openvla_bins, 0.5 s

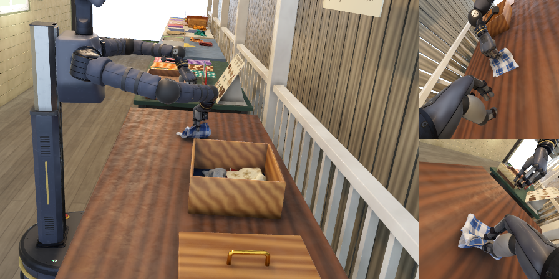R -58 -56 2032, -9 93 35, -29 -36 89, 0, tips 14 36 126, 26 48 125, 7 52 127, -10 43 56, -22 42 51. L -126 -234 2238, -8 94 34, -60 -31 74, 23, tips 15 -28 124, 24 -66 125, 6 -65 125, -10 -40 66, -22 -39 60. Base. Camera 686, 8 -94 -33

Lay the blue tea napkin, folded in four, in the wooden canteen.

128 88 126 116 131 125 0 128 128 128 128 128 128 128 128 128 128 128 128 128 128 128 128 128 128 128 128 128 62 128 128 128 128 128 128 128 128 128 128 128 128 128 128 128 128 128 128
